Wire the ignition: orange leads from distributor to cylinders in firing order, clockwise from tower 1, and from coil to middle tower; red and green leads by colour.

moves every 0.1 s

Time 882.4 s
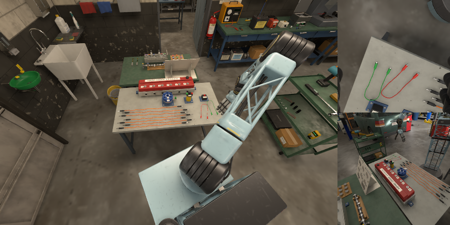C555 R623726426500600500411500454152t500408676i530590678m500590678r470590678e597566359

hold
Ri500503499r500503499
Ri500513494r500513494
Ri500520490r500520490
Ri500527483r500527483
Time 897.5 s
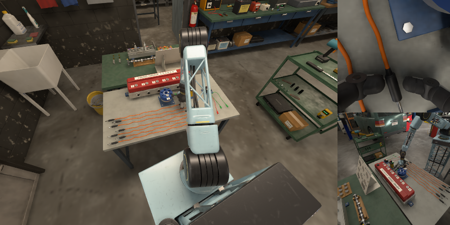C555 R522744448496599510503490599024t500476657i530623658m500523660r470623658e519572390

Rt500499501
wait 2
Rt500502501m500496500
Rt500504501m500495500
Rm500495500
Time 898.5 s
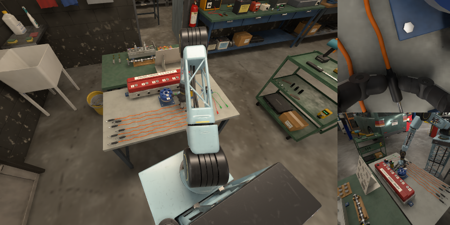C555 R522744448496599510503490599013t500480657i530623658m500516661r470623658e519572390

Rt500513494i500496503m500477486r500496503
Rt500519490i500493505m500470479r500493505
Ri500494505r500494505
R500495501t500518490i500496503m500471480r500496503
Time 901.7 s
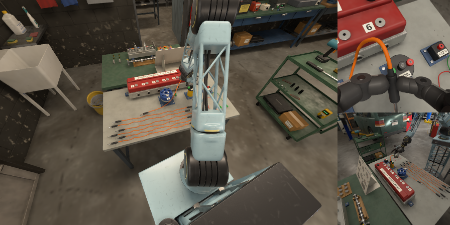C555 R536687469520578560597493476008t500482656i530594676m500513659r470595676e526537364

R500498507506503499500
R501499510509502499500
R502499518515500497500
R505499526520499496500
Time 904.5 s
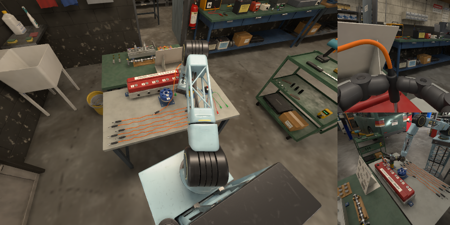C555 R537689512526496596596499474008t500482656i530626656m500513659r470626656e524587396

hold
hold
hold
R500501500500501501500
R500502500501501504500
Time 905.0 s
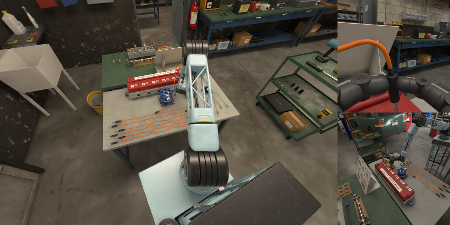C555 R537689512527496596596500473008t500482656i530627654m500513659r470626656e524587396

R500504499501500507500
R501504499501500509500
R501504498501500509500
R499504498500500509500
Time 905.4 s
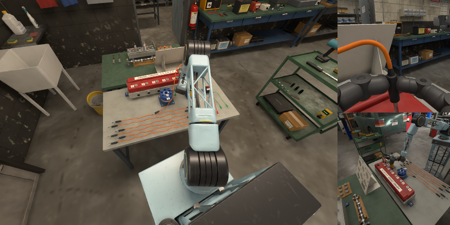C555 R537691512528497596596511473008t500482656i530627654m500513659r470626656e526588397

R500505499500499507500
R501505500500500504500
R502506501
R500506502
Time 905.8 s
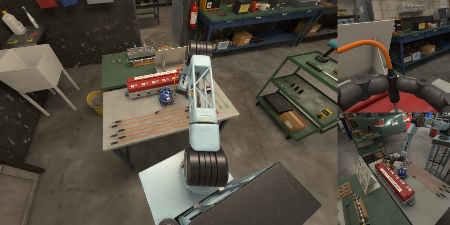C555 R537693511528499596595517473008t500482656i530627654m500513659r470626656e528589397

R501506502
R501506501
R500505500495499502500
R500504500490498503500
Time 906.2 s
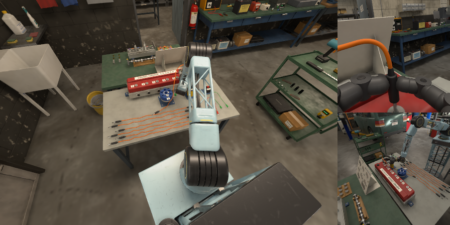C555 R538696512527501596595517473008t500482656i530627654m500513659r470626656e529590397

R500502499488498503500
R500505498491498502500
R500506499
R500507500
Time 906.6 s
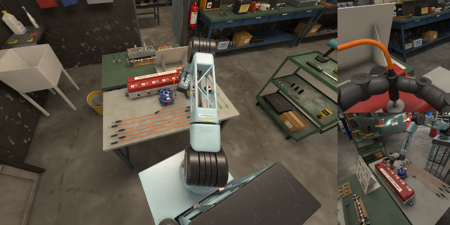C555 R538697512525513596595517473007t500482656i530627654m500513660r470626656e531585395

R499508500500500500500
R499510499
R499509499
R500510499500500500500
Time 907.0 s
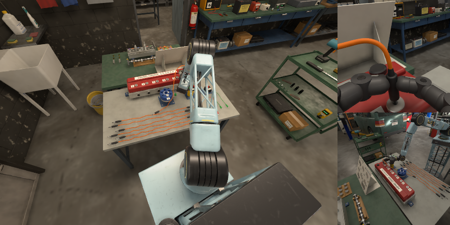C555 R537699512525512596595517474007t500482656i530627654m500513660r470626656e531586396

R500511500
R500512499500500500500
R500514500
R500512500
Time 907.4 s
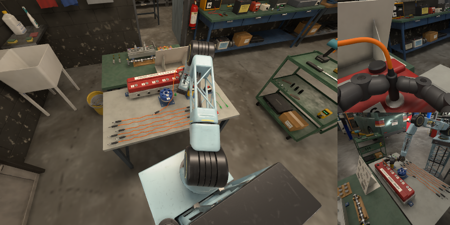C555 R537701512525511596595517474007t500482656i530627654m500513660r470626656e531589397

R500511500501501500500
R501510500
hold
hold
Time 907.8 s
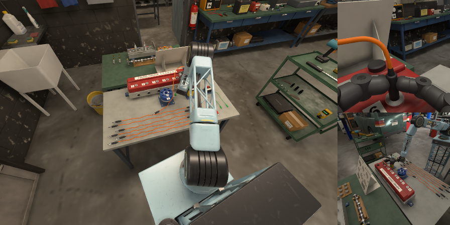C555 R537702513525510596595517473007t500482656i530627654m500513660r470626656e531591398

R501505500t500511494i500499501m500481489
R501500500t500502499i500499500m500496499
R500498497t500499500i500500499m500499500
R499495493i500501499m500500499
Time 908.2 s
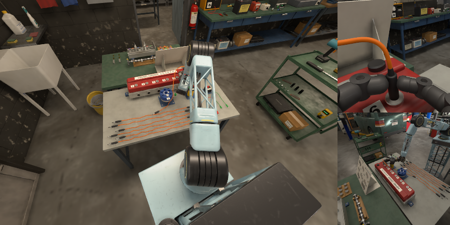C555 R537702511525511596595517473010t500480657i530626655m500514661r470626656e531589397

R497490487t500500499m500500499
R495482481t500499499m500501499
R494467477t500496500m500505500
R492456475499500501500i500498502m500507500r500499501
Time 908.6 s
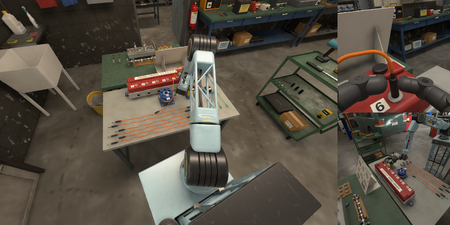C555 R535693503525511596595517473015t500478656i530627654m500516660r470626656e530581394

R489456474495498506500t500497501
R486467473489497512500t500499501i500498502
R481482472483494518500t500500501
R476493470478492521500i500499501
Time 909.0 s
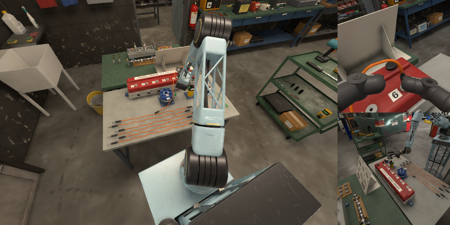C555 R529682492516530594592529474021t500477657i530625656m500521660r470625657e534559382

R472501465475490521500
R468505462472488519500
R463510458470487514500
R462512458470487509500
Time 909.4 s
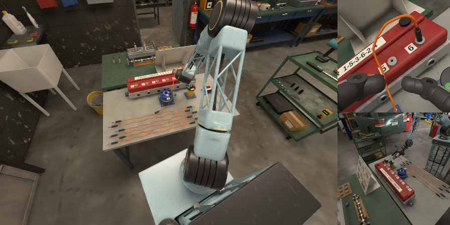C555 R515685477494563577588540474021t500477657i530625657m500521660r470625657e543543369

R465512464474491505500
R473510473479495501500
R477509478482498499500
R479509479483499498500
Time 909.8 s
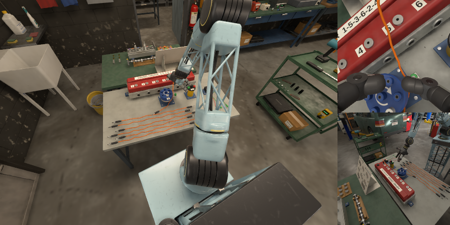C555 R505690465488582556589534469021t500477657i530625657m500521660r470625657e534537364

R480507481485500498500
R482506484487501498500
R484507486488501498500e454500496
R484506486489502497500e458502497
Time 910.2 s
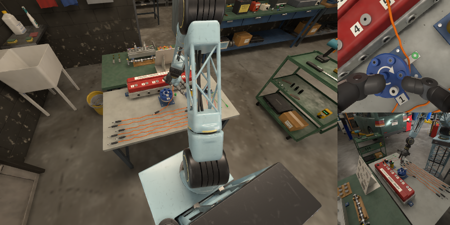C555 R498693458491591541589526463021t500477657i530625657m500521660r470625657e516536363

R484507486489502497500e462504498
R484507485488502496500e463506499
R481510482485504496500
R477513479483506496500
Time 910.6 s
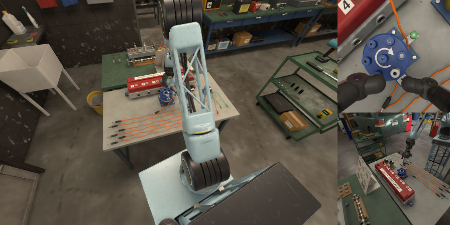C555 R491696451497597525588515455021t500477657i530625657m500521660r470625657e501538362

R474514477482507495500
R471519472479510495500
R464525465476515496500
R459534460479519497500
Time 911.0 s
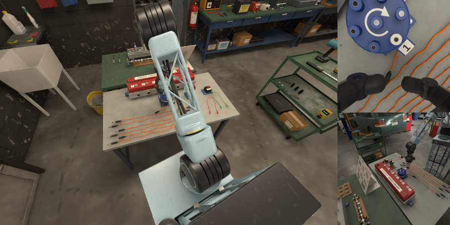C555 R479704438504600496580494440021t500477657i530625657m500521660r470625657e483546364

R457540458488522499500
R465543463496521500500
R476543473500518500500
R488539486500511500500e490521511
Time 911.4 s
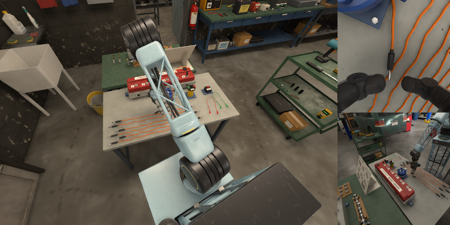C555 R467721425503599489560489421021t500477657i530625657m500521660r470625657e470557366

R495532495500505501500e498519513
R500520499e502512510
R500509499e501506505
hold
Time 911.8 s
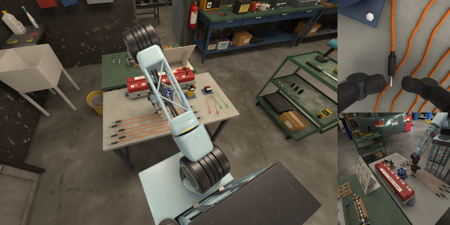C555 R466729424502599489559490420021t500477657i530625657m500521660r470625657e469563369

hold
R501500500
R502502501501500499500
R504509501502500497500
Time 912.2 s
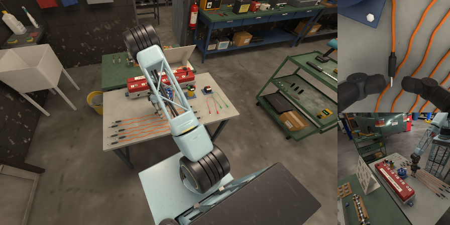C555 R466729424503599489559490420021t500477657i530625657m500521660r470625657e469563369

R505517501503500495500
R506522501504500494500
R506522502504500494500
R504520501
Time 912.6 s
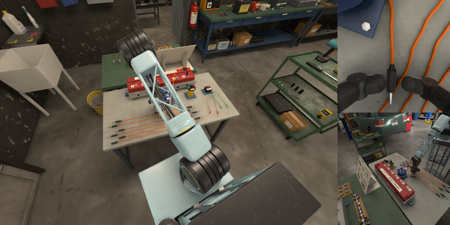C555 R469738425510599494558489419021t500477657i530625657m500521660r470625657e462569369

R501519500
R501517500
R500513499
R499509500501500500500
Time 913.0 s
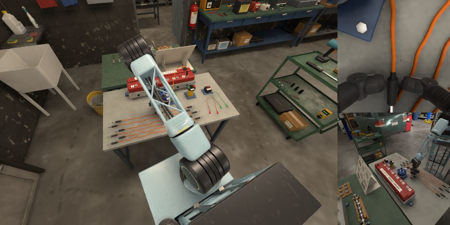C555 R469744425510599494558489419021t500477657i530625657m500521660r470625657e460574371

R499506500
R500503500
Rt500500501
hold
Rm500500501
R501502500
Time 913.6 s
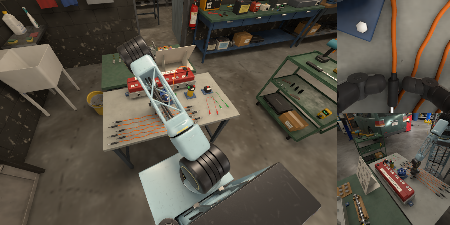C555 R468744425510599495558490419021t500477657i530625657m500521659r470625657e460575371

Rt500503501m500497501
Rt500504501m500496501
Rm500496501
Rt500504500m500501500
